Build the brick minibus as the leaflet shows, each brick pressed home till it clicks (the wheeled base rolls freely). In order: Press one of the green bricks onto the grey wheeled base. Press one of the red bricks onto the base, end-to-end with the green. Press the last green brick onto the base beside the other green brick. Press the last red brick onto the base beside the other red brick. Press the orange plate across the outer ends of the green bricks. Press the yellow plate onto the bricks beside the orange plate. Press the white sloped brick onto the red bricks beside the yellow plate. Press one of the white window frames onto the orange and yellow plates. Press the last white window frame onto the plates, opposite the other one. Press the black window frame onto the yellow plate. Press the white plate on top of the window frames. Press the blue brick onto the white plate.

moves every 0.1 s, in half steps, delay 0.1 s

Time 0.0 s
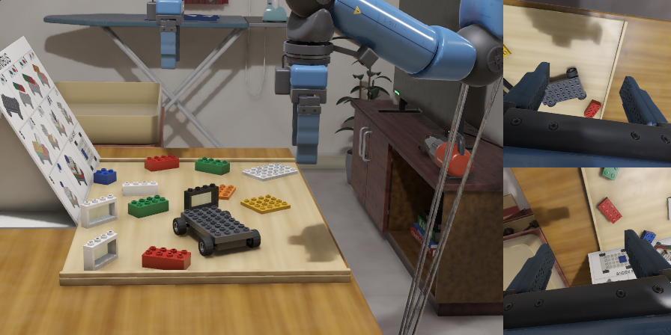C516 R460566678500600500502500400094e539520686 L522577548500600500502500400094e591544580

hold
B502501500
B506504501
B511508503
B517512505
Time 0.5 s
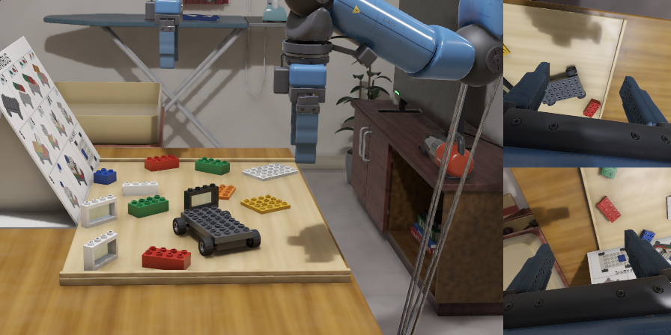C516 R459566677500600500502500400094e538521686 L521577547500600500502500400094e590544579

B522516506
B526518506
B529520507
B531521508
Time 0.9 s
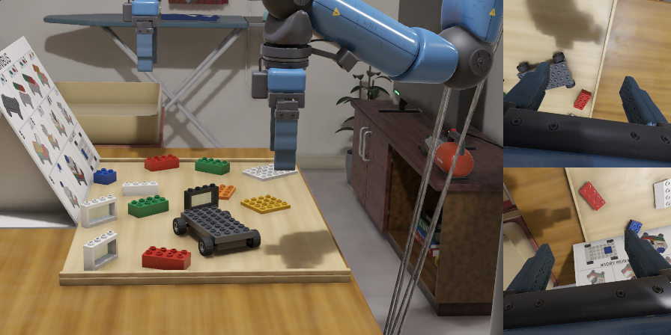C516 R448566666500600500504500400094e528521678 L512577537500600500504500400094e582544572

B531522508
B530521507
B529521507
B527519507
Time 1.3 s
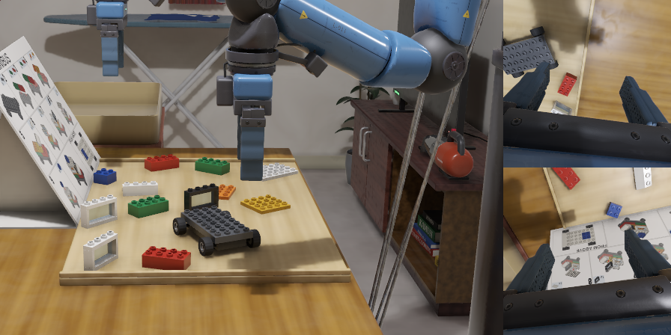C516 R434566652500600500506500400094e513520665 L501577525500600500506500400094e570544561

B524517506
B520514505
B515510504
B510506503
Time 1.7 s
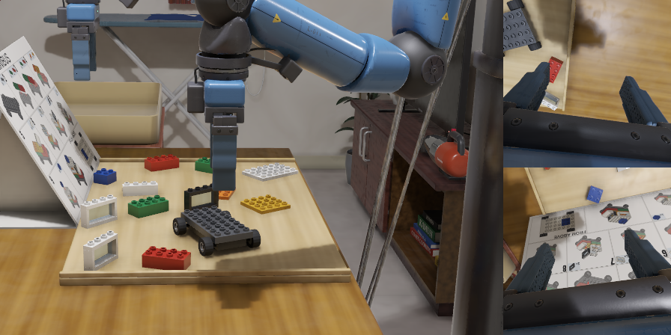C516 R423566640500600500508500400094e502520655 L493578515500600500508500400094e560544552

hold
hold
hold
hold
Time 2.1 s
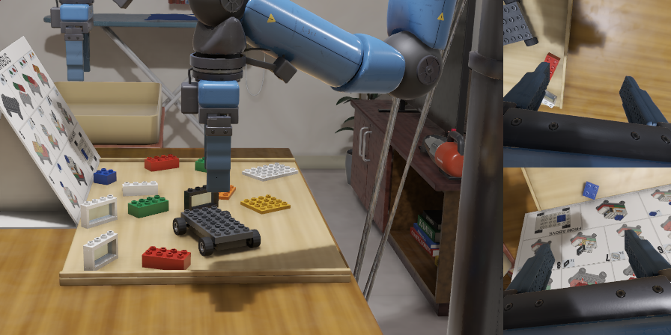C516 R422566639500600500508500400094e499520653 L492577514500600500508500400094e558544550

hold
hold
R514518503500492500500 L500506494500508500500
R534534511500484500468 L505508492500518500468
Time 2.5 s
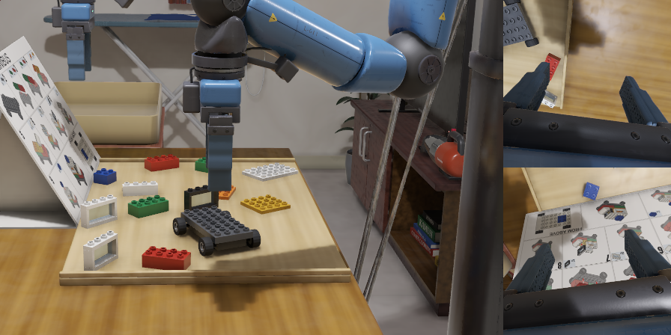C516 R422566639500600500509500400094e500521653 L492578514500600500508500400094e558544551

R555546520500476500500 L513510489500528500500
R571550525500470500500 L515512484500536500500
R590558528500460500500 L517514477500546500500
R602562532500454500500 L519516471500554500500
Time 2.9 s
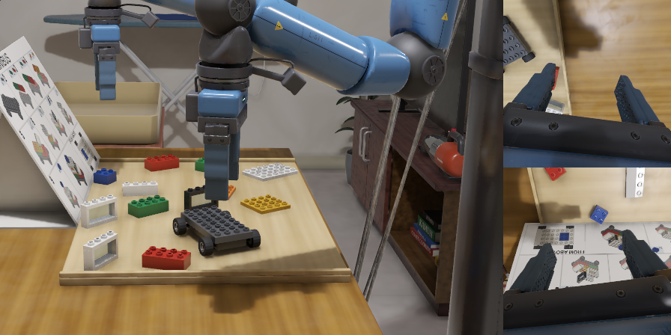C516 R435577644500600500529500404081e511530656 L494580510500600500483500401073e559544550

R609564534500452500500 L519518470500558500500
R609564534502450499500 L517516472500558500500
R607564535501450497500 L516516475498550501500
R605562535499452498500 L514514480498540501500
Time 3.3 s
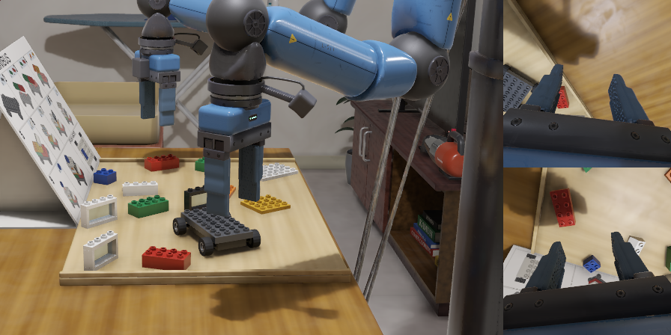C516 R459592651500600500563500422062e535541661 L498584504500600501443500418062e560544550

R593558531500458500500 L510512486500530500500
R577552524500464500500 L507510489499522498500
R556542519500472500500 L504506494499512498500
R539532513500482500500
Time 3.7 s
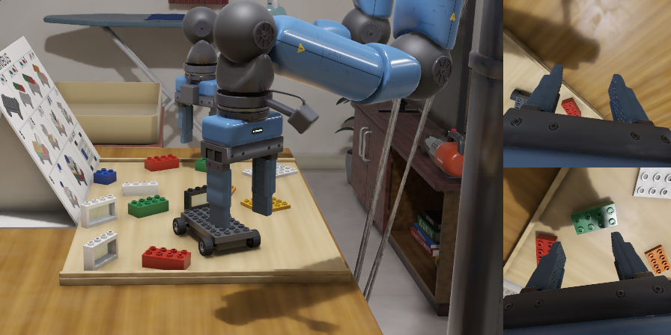C516 R479604657500600500584500445062e557545664 L500587501500600500427500431062e561544550

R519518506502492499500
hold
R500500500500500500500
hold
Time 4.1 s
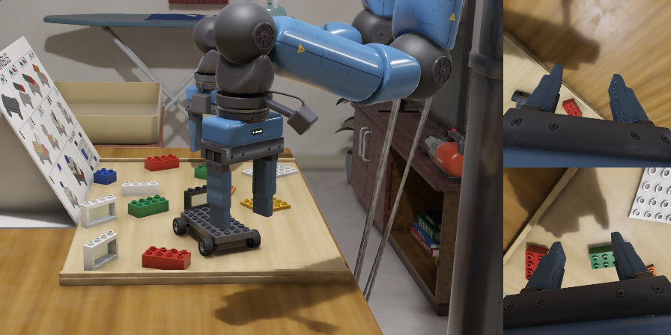C516 R483607658500600500587500450062e562545664 L500587501501600500427501432062e561544550

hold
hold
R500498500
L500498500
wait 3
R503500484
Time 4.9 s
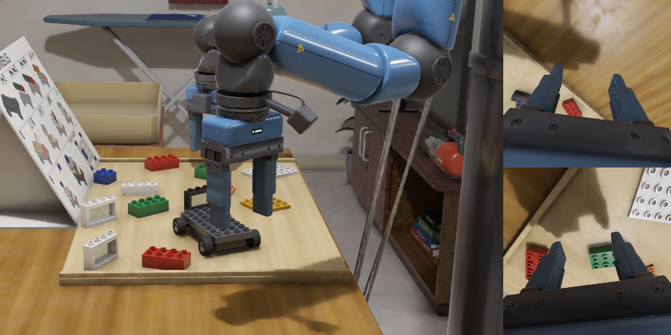C516 R483607659500600500587500450062e562545664 L500587501501600500427501432062e561544550

R504502466500502500500
R504504460
R502506461500502500500
R502508461500504500500
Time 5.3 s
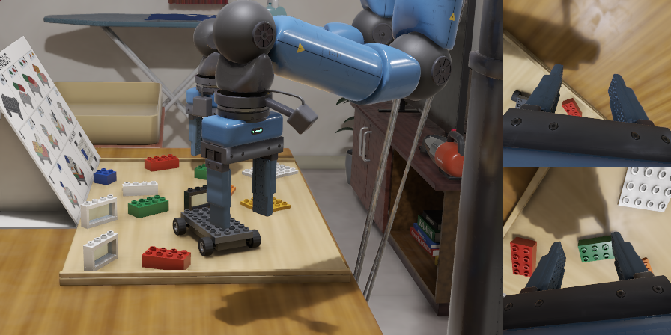C516 R483608652500600500586500449062e562545664 L500587501501600500427501432062e561544550

R504510464
R503510480
R500510494
R500512500
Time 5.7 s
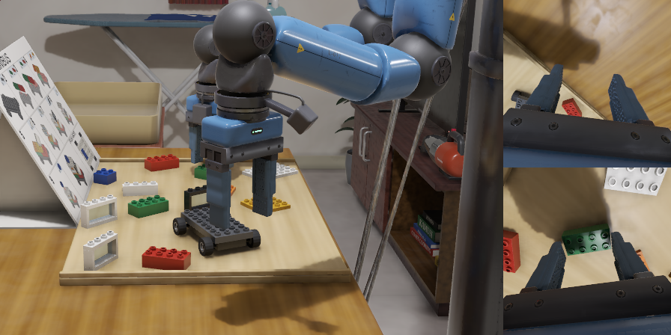C516 R484610646500600501585500448062e561545664 L500587501501600500427501432062e561544550

R500512500498500501483
hold
hold
hold
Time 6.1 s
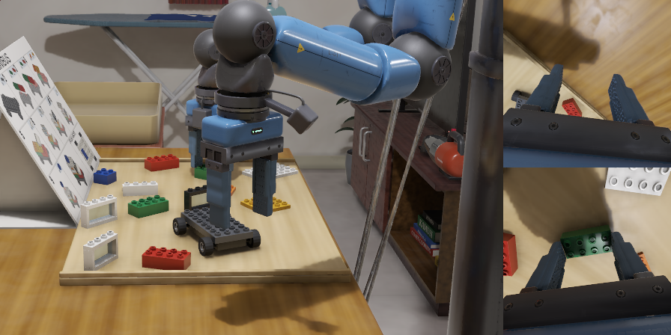C516 R484612645500600500585500448062e561545664 L500587501501600500427501432062e561544550

hold
hold
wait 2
R503482484500502500500
R503462463500506500500
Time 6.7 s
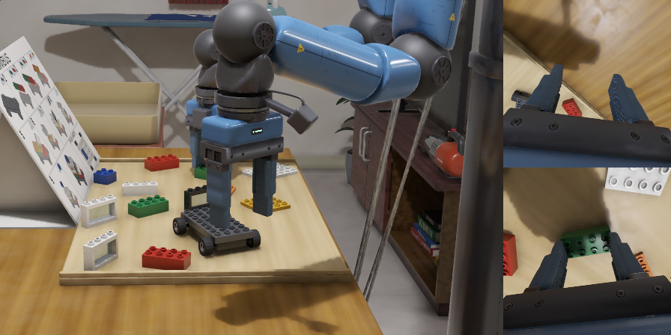C516 R484612645500600500585500448056e561545664 L500587501501600500427501432062e561544550

R504454441500510500500
R505454423499512498500
R507462404499516498500
R507470386500518500500
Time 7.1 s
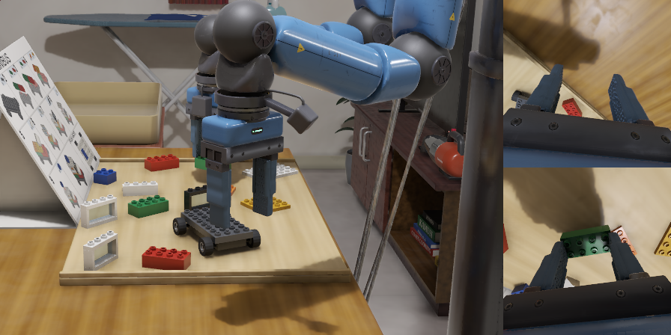C516 R485603633500600500582500442056e559545663 L500587501501600500427500432062e561544550

R509478381500518500500
R508484379497520499500
R508492379497520499500
R508496379499520498500
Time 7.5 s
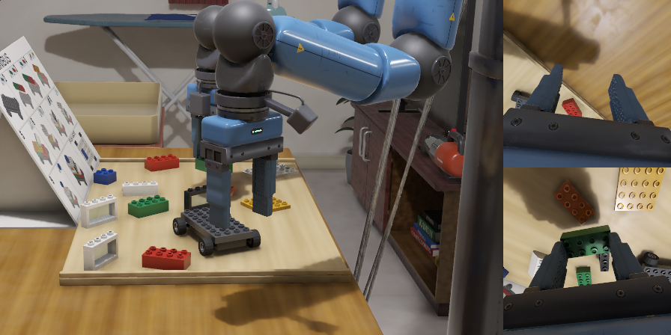C516 R486598607500600501572501431056e550544656 L500587501501600500427501432062e561544550

R508498378500520500500
R508502378498520501500
R508506379498520501500
R507506382498518501500
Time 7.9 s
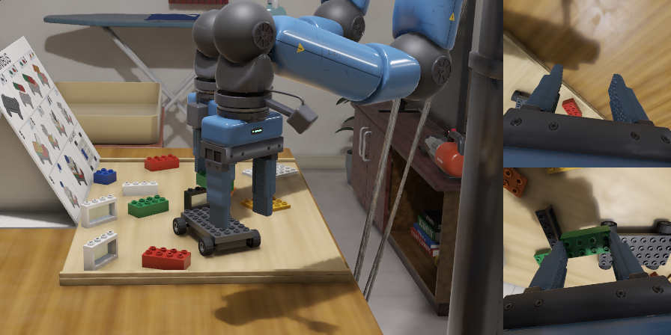C516 R488597580500600501561501421056e540539640 L500587501501600500427500432062e561544550

R506508397498516501500
R506512414497514499500
R504514437497510499500
R501512457498508501500
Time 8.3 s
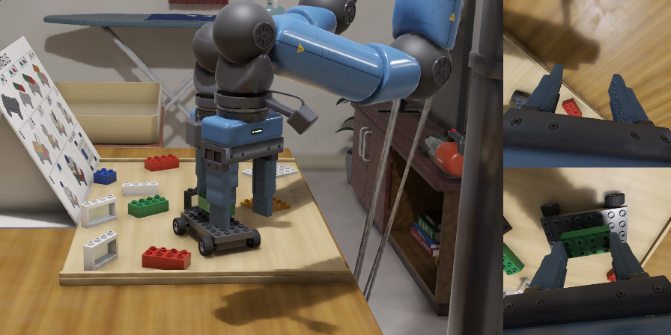C516 R490600558500600501550500414056e533531623 L500587501501600500427501432062e561544550

R500508478
R500502494
hold
hold
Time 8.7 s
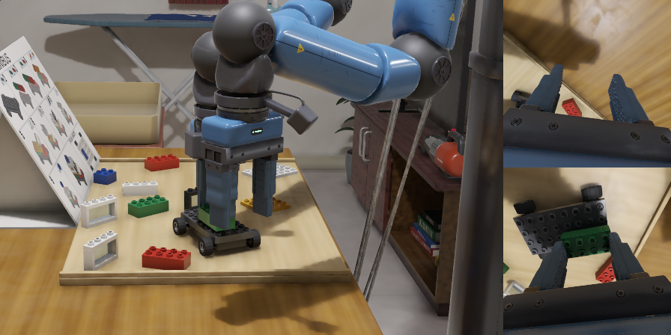C516 R490602551500600500547500412056e532527618 L500587501501600500427501432062e561544550

R500502500
hold
hold
R498500501
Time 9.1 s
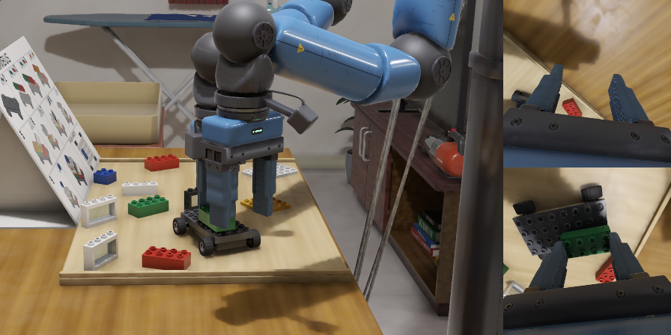C516 R490602551500600500547500412056e532527618 L500587501501600500427501432062e561544550

hold
hold
R500500500
R500502500
R500508500
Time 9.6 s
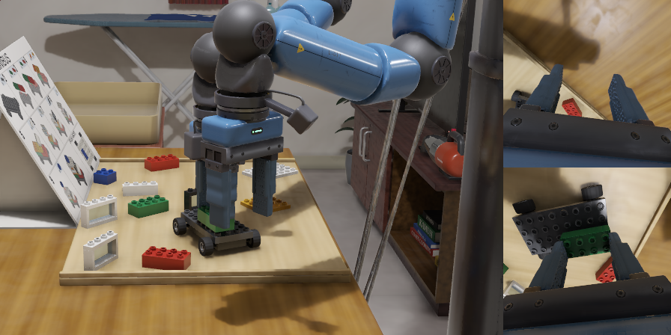C516 R490602551500600500547500412056e531527618 L500587501501600500427501432062e561544550

R500514500
R501516502
R501522504502500499500
R501526504
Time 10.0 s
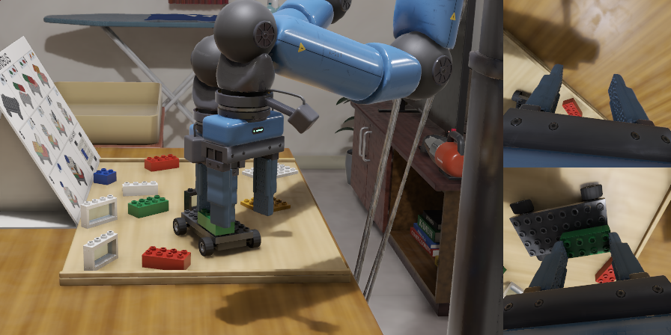C516 R490603551500600500547500412056e531526617 L500587501500600500427500432062e561544550

R502528506
L497502499
L497502499500500500500
hold
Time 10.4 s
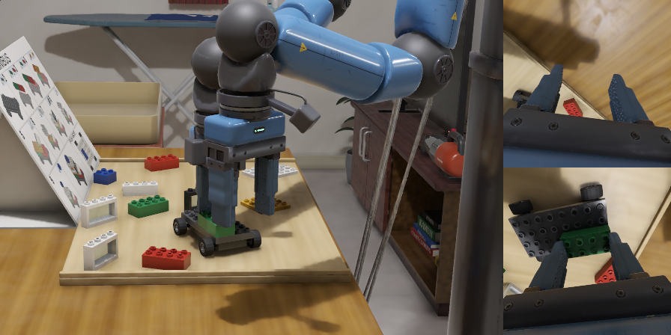C516 R490604551500600500547500412056e530525616 L501587501500600500427500432062e561544550

hold
R500512506
R500500504500500500510
R501498502
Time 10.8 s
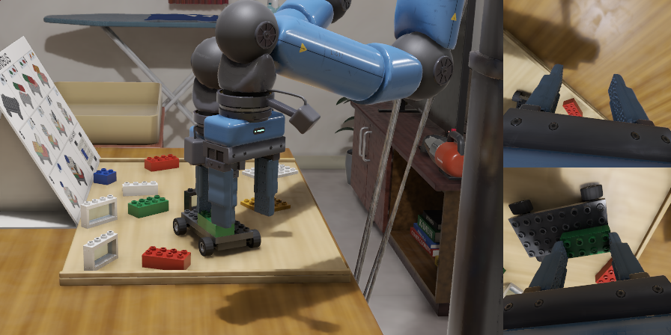C516 R490604551500600500547500412056e531526617 L500587501500600500427500432062e561544550

hold
hold
hold
hold
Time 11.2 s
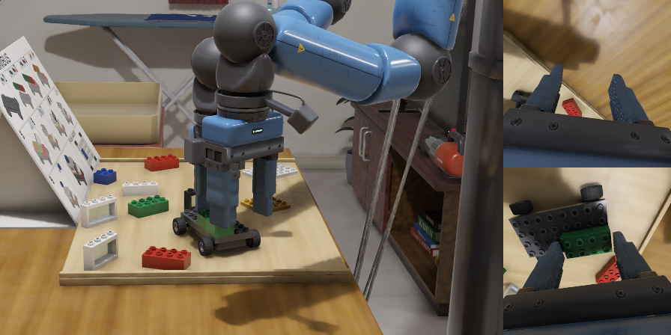C516 R490604551500600500547500412066e531526617 L500587501500600500427500432062e561544550

hold
R498494501
R499488503
R496484517
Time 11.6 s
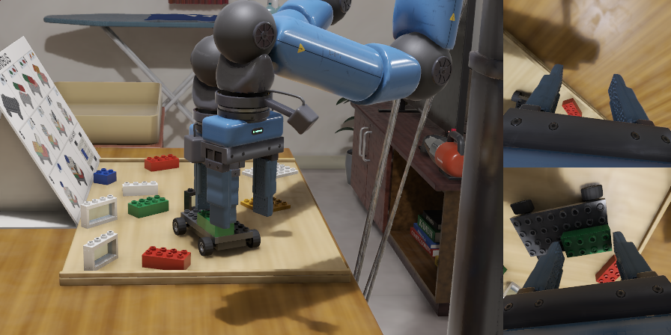C516 R489603551500600500547500412066e531526617 L500587501500600500427500432062e561544550

R491484533500500500464
R486488554500498500500
R479490570
R474494589500498500500
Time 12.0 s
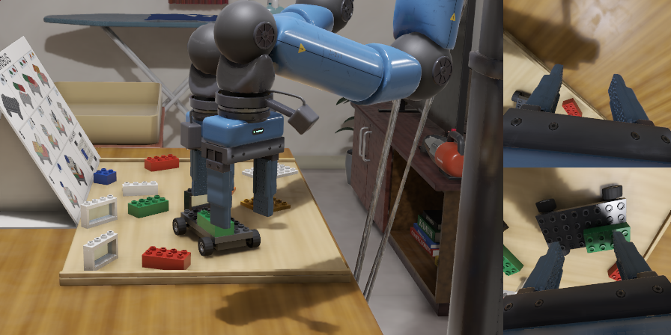C516 R487600560500600500548500412066e533531624 L500587501500600500427500432062e561544550

R469500606502498499500
R467504613502498499500
R467506611500496500500
R469508610
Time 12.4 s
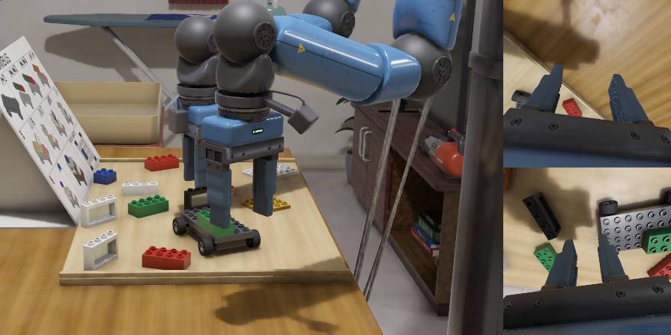C516 R480600584500600500550500413030e536538639 L500587501500600500427500432062e561544550

R469510610502498499500
R467510611502496499500
R467510611
R467510611503498501500
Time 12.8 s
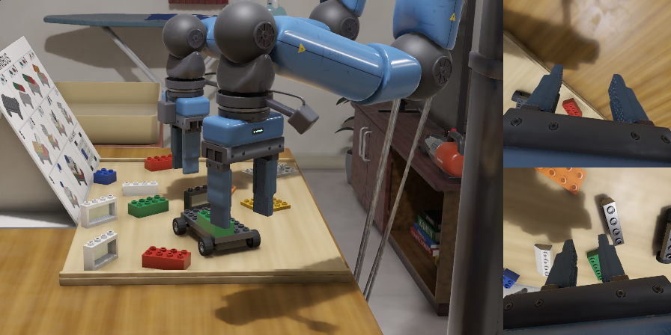C516 R473602608501600499552499415030e540541650 L500587501500600500427500432062e561544550

R467510611503498501500
R469512610501498502500
R467512611501496502500
R467510611
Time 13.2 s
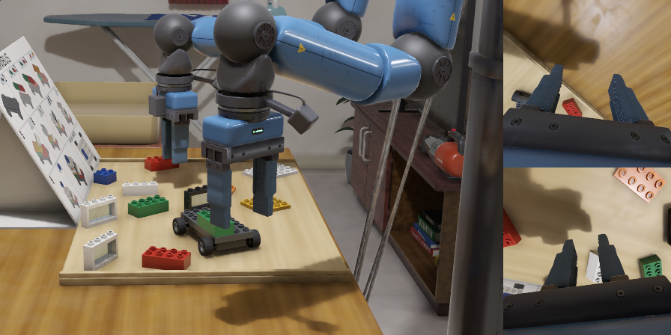C516 R466604633500600499553499415030e542543657 L500587501500600500427500432062e561544550

R467508606502498499500
R471510594502498499500
R474510578
R481506558501498502500
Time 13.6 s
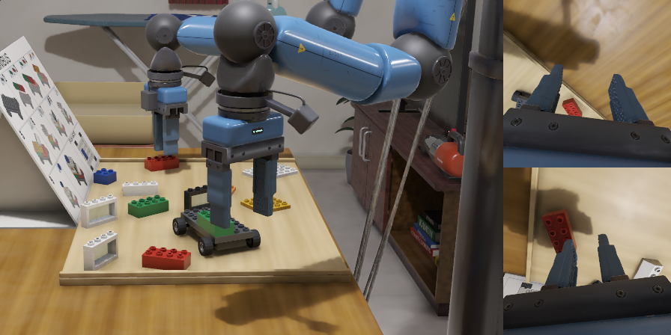C516 R460606655501600500555499416030e539542662 L500587501500600500427500432062e561544550

R487504539
R494504519
R498500507502500499500
hold
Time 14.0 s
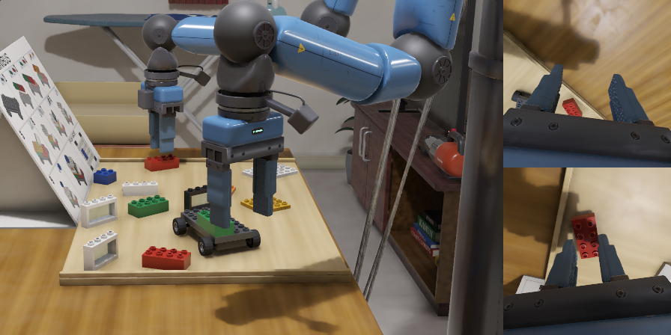C516 R457607663500600500556500417030e537542664 L500587501500600500427500432062e561544550

hold
R499512498
R499522496
R499522498
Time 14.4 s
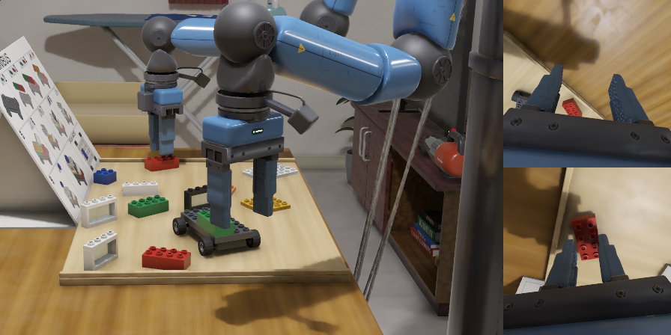C516 R457609663501600500556500417030e537542664 L500587501500600500427500432062e561544550

R500516500500500500483
hold
hold
R500500500
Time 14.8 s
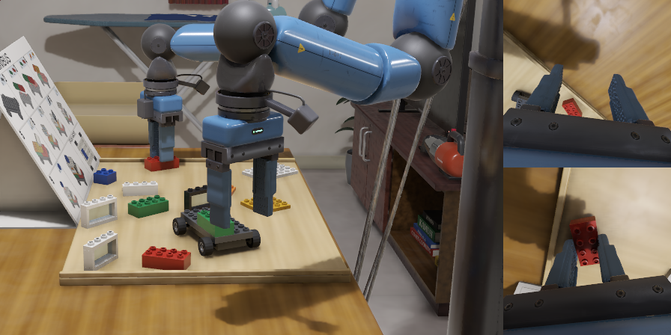C516 R457612663501600500556500417030e536542664 L500587501500600500427500432062e561544550

hold
hold
hold
hold
R504480483500494500500
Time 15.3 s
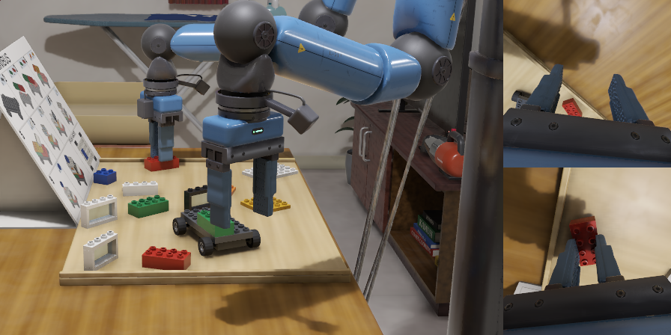C516 R457612663501600500556500417024e536542664 L500587501500600500427500432062e561544550

R509460467500486500500
R515454448500478500500
R519458431500470500500
R523466412500460500500
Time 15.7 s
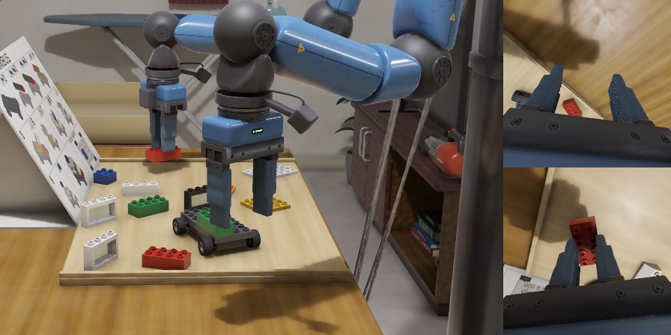C516 R459604654500600501566500425024e538542662 L500587501500600500427500432062e561544550

R526476398499454498500
R528484393499454498500
R528488393498454501500
R528490391498452501500
